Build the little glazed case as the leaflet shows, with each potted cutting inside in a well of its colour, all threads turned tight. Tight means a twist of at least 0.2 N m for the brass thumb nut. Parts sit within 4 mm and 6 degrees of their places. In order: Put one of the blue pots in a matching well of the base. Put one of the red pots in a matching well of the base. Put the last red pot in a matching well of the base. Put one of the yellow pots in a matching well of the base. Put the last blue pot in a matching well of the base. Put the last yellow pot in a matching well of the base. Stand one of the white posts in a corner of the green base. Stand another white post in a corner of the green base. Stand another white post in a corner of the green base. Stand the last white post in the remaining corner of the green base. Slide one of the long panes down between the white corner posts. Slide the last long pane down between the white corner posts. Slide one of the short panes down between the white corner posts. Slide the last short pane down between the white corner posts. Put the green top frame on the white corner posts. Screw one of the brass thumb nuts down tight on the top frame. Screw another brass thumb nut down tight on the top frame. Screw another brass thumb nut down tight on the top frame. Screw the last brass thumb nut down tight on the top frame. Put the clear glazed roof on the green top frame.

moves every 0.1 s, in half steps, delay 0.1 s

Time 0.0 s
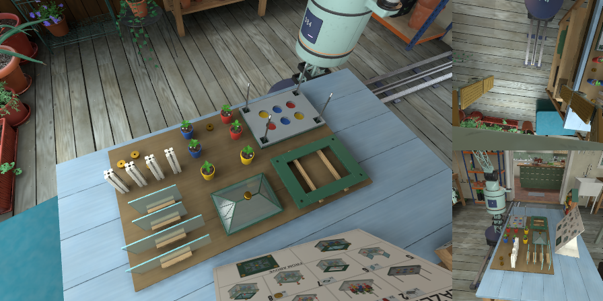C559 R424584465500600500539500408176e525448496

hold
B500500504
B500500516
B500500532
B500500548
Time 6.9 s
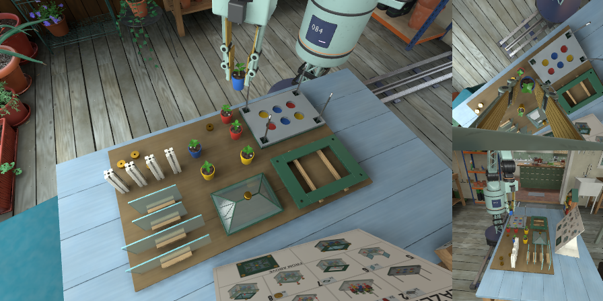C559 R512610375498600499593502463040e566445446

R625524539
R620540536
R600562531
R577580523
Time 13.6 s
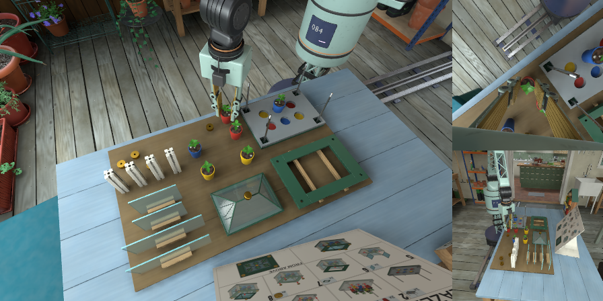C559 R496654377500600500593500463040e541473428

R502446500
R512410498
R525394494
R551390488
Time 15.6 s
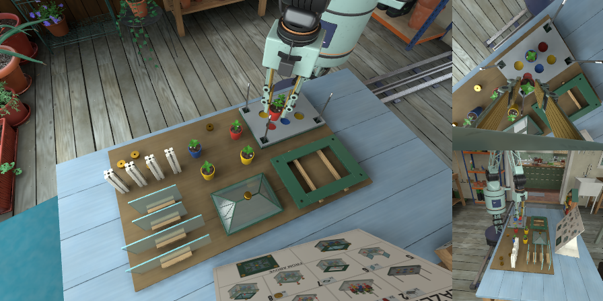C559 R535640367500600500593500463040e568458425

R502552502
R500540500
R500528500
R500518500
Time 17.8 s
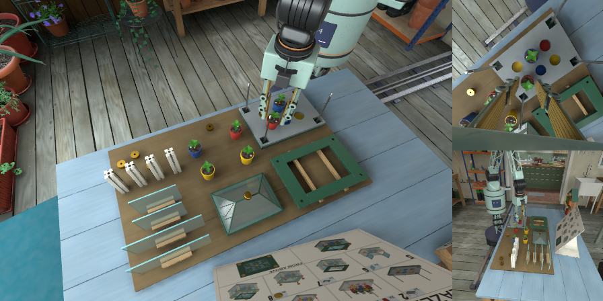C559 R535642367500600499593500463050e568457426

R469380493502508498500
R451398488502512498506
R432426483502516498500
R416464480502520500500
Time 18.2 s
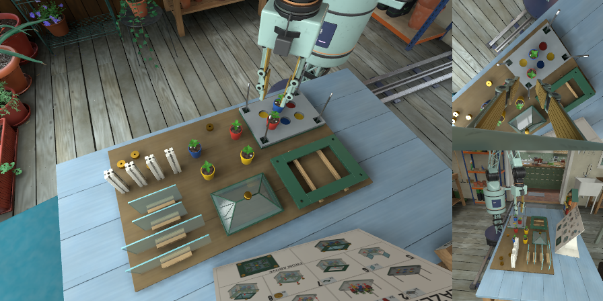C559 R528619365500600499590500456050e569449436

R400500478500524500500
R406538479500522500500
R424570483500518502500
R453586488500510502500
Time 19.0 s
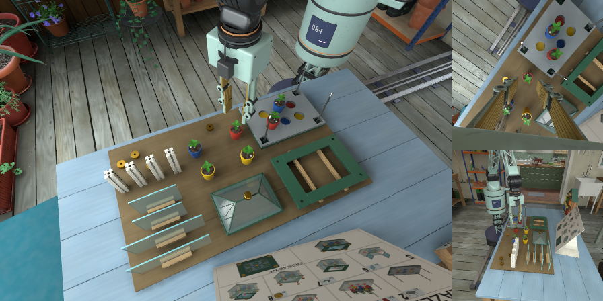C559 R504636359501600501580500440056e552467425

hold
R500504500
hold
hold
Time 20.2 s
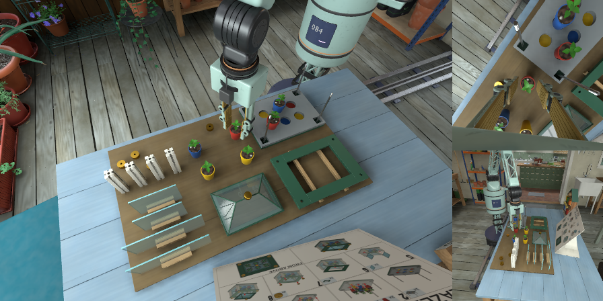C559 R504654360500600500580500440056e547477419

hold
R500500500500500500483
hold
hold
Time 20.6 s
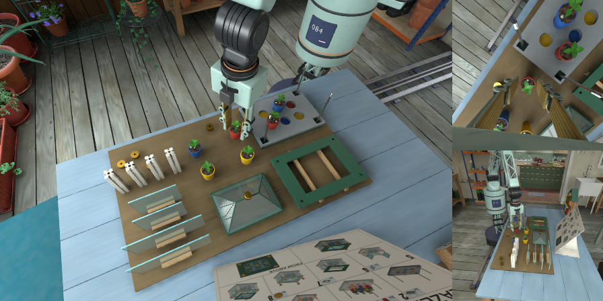C559 R504654359500600500580500440056e547477419

hold
hold
hold
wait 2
R500474500
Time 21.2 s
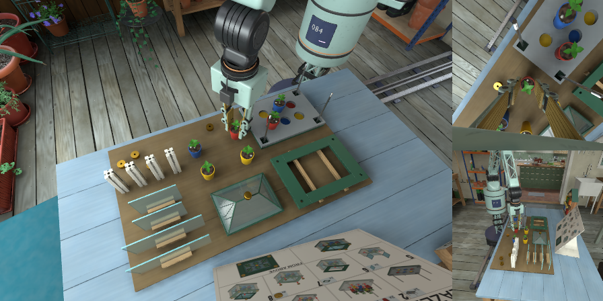C559 R504654359500600500580500440040e547477419

R504444503
R516410511
R531394519
R557394534
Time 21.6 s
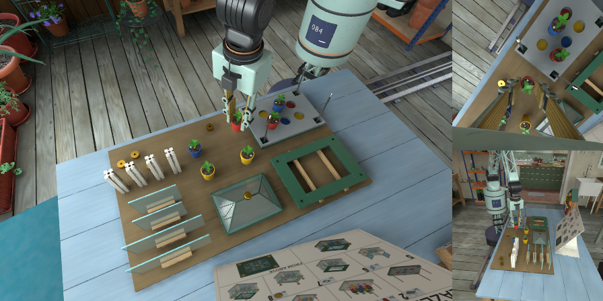C559 R508638361499600499580500440040e554465426

R581410550
R603442562
R615466567
R618488570
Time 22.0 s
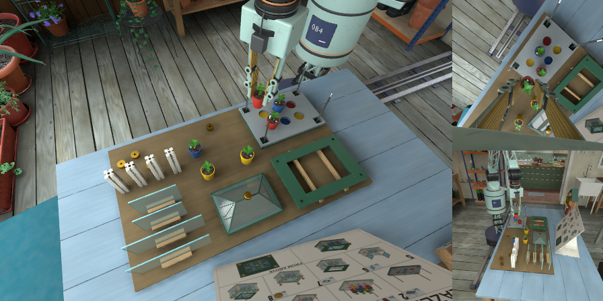C559 R527624373498600498580500440040e569448438

R616498572
R610510569
R601522561
R570536542
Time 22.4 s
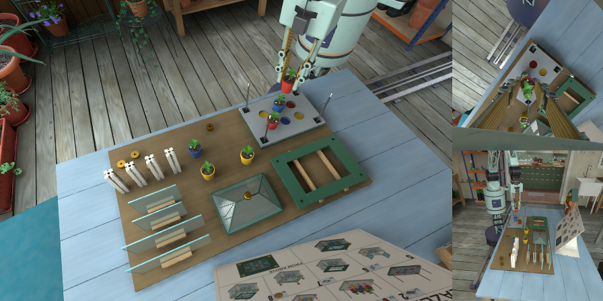C559 R550625387498600498580501440040e581441444

R540548525
R516552511
R506546503
R500526500
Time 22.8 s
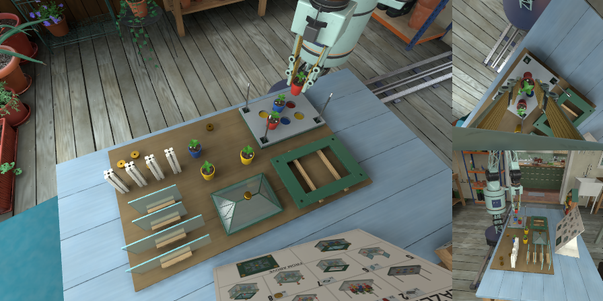C559 R555635391499600500580500440040e580445438

hold
hold
hold
R500520500
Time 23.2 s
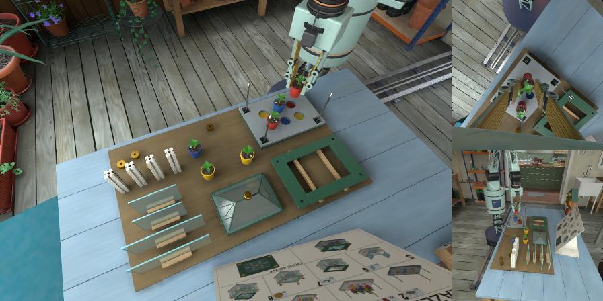C559 R555636391500600500580500440040e579445437

R500540500
R500554498
R500552500
R500540500
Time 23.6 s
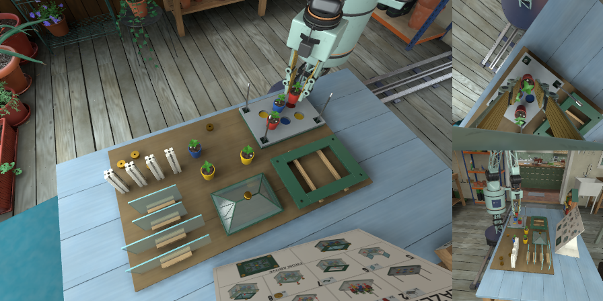C559 R555646391500600500580500440040e575452430

R500528500
R502518502
R500516500
R500510500
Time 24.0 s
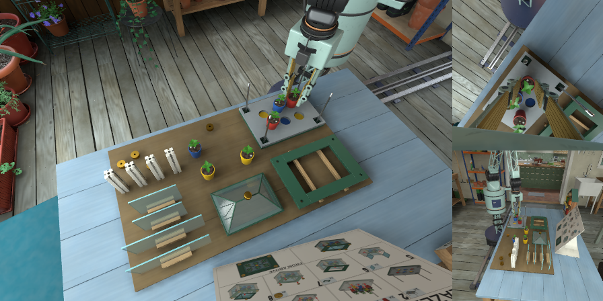C559 R555651391500600500580500440040e573455426

hold
hold
R500500500
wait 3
R500500500500500500509
hold
hold
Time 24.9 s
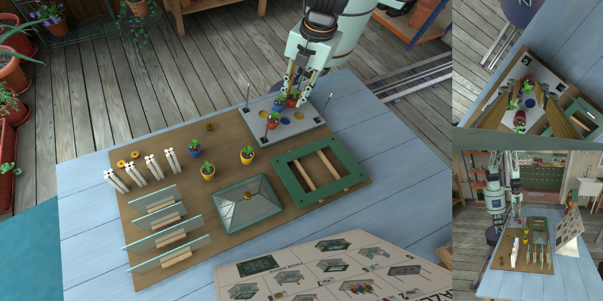C559 R555651391500600500580500440040e573455426

hold
hold
hold
R500492500
R500472500
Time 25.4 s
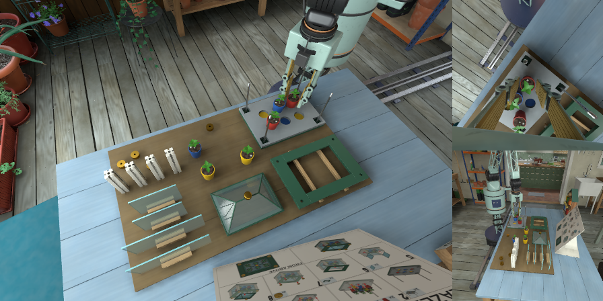C559 R555651391500600500580500440050e573455426

R498444498500502500500
R493414491500506500500
R483396481500514500500
R469390465500526500500
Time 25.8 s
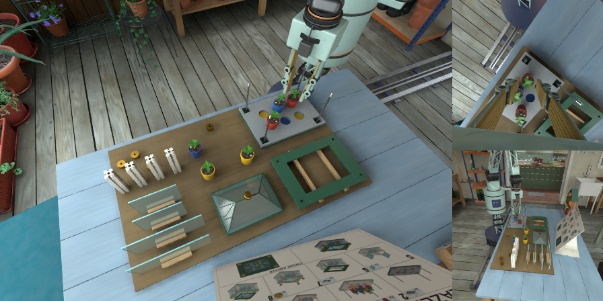C559 R554637389500600500578500438050e579445438

R454402446500538498506
R439422425502550498500
R429444413502558500500
R423470404500564500500
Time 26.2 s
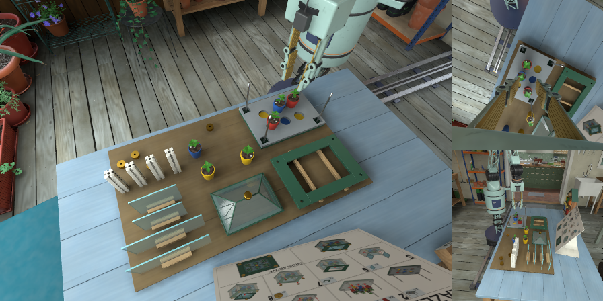C559 R544618377500600500556500417054e579442442

R419486402498568502500
R415502399498570502500
R418514397498570502500
R417526399497568504500
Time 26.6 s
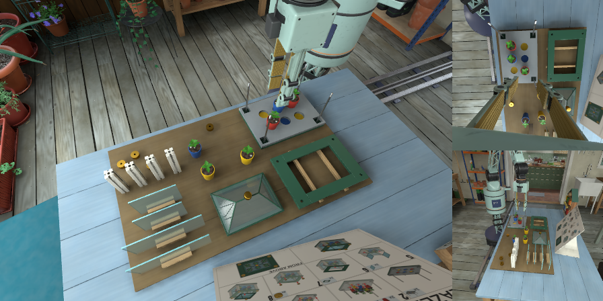C559 R528615357501600501510501401056e569454430

R424542408497562504500
R438562423495552503500
R453576444495538503500
R473576467495522505500
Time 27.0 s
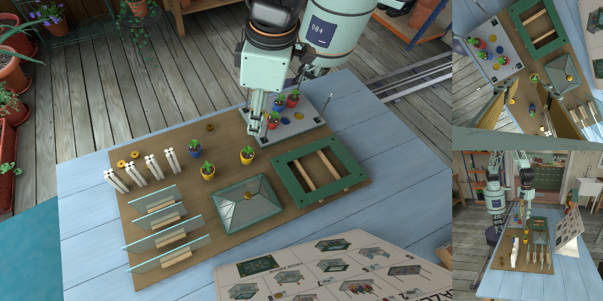C559 R514625339502600502469503405056e560470417

R488568486
R496554497495502503500
R500540500
R500520500
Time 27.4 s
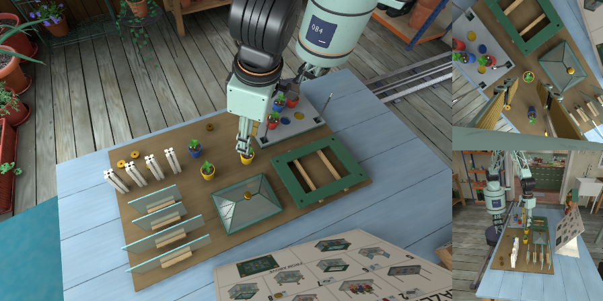C559 R511637336501600501463501407056e557477412

hold
hold
hold
R498526500
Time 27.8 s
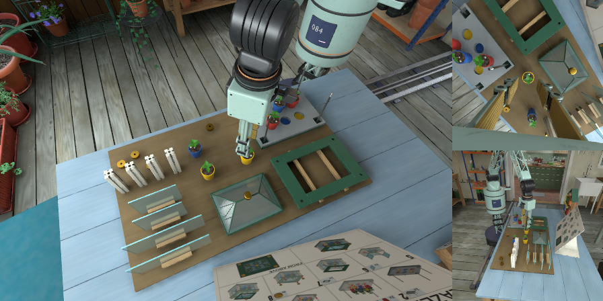C559 R511639336500600500463500407056e557476412

R496550499
R496564497
R500556500
R500542500
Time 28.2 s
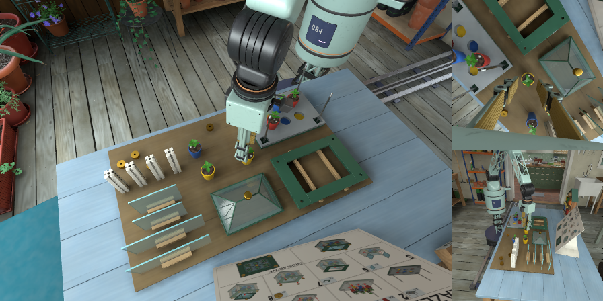C559 R511648336500600501463501407056e554483408

R500530500
R500516500
hold
hold
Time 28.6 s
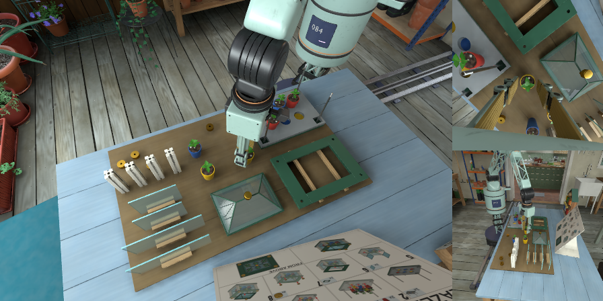C559 R511654336500600501463501407056e553485407

R500498500498500500483
hold
hold
hold
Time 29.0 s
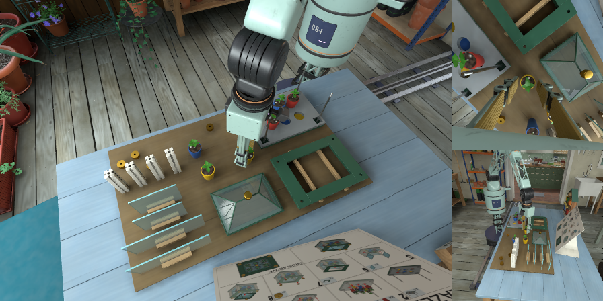C559 R511654336500600500463500407047e553485407

hold
hold
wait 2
R500476500
R500448500
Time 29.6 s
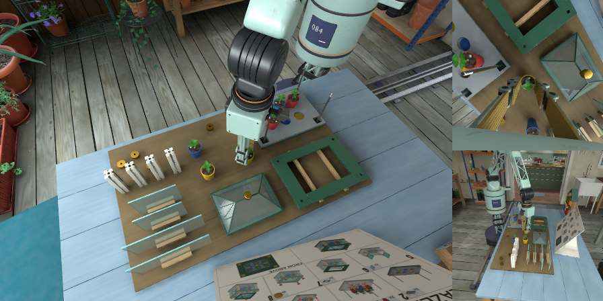C559 R511653336500600500463500407040e554484408

R503410505
R504390511
R510376524502500500500
R514376537
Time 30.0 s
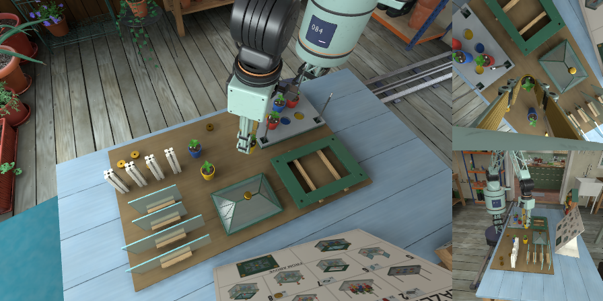C559 R512631339499600499463499407040e559470417

R523390558
R529404580
R540434602
R546466615
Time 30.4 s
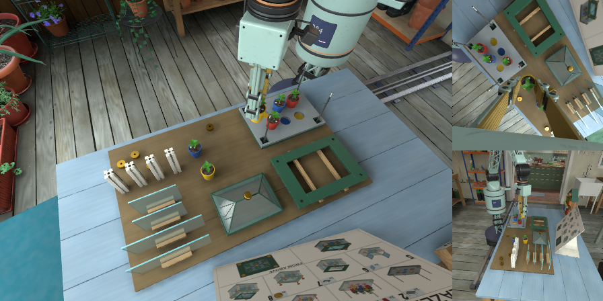C559 R518611354499600498463498407040e567452433

R546502617
R541530610
R532564586
R524588561
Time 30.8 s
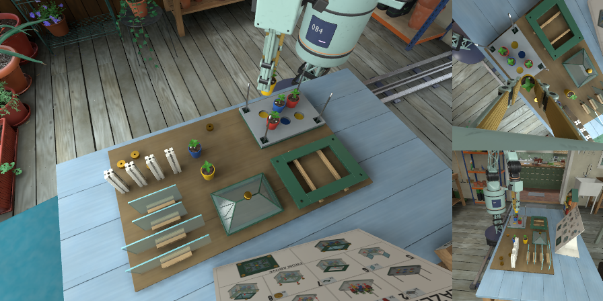C559 R526616376499600498463498407040e571444444

R513592533
R506578515
R501558504
R500544500
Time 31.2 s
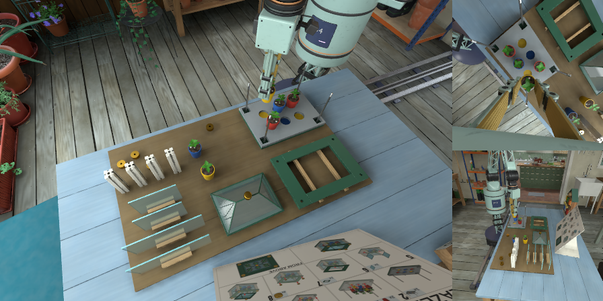C559 R528633381500600500463500407040e565451436

R500524500
hold
hold
hold
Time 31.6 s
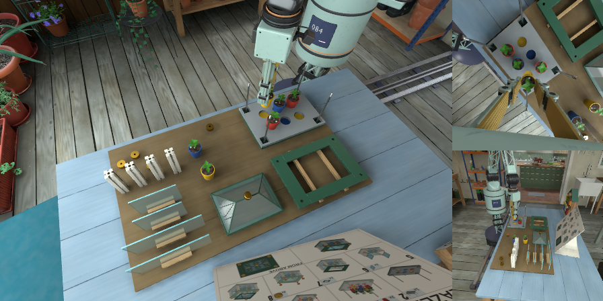C559 R528636381500600500463500407040e564453435

R500520500
R500540498
R500556498
R502552500
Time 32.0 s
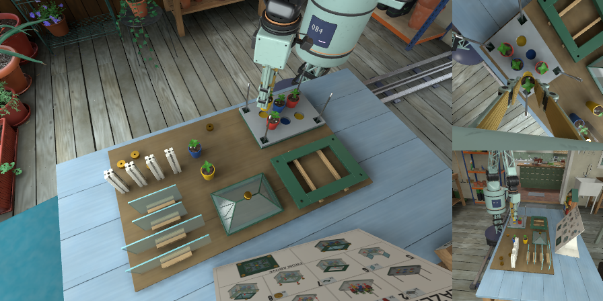C559 R528643380500600501463500407040e562457430

R500540500
R500528500
R500520500
R500518500
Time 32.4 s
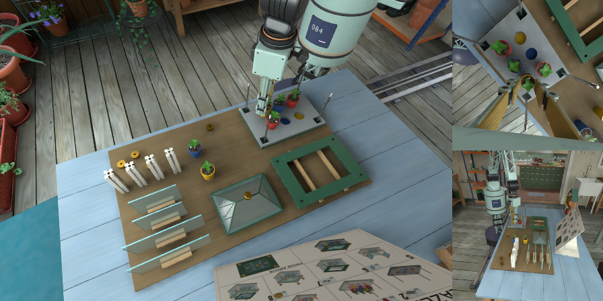C559 R528650380500600500463500407040e559462427

hold
R500502500
hold
hold
R500500500
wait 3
R500500500500500500509
hold
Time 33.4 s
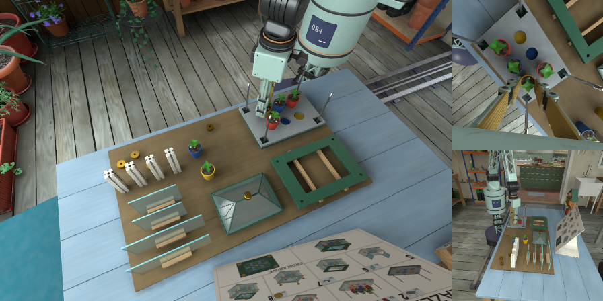C559 R528651380500600500463500407040e559462426

hold
hold
hold
hold
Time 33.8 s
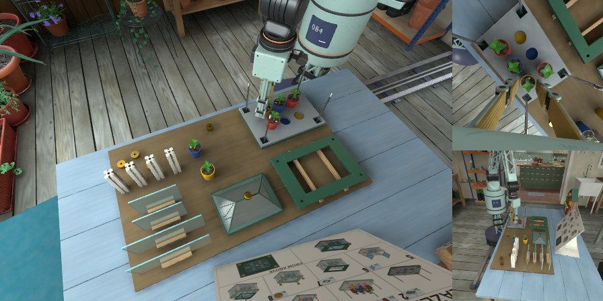C559 R528651380500600500463500407050e559462426

R500492500
R500470500
R498440500
R496410497
R489390492
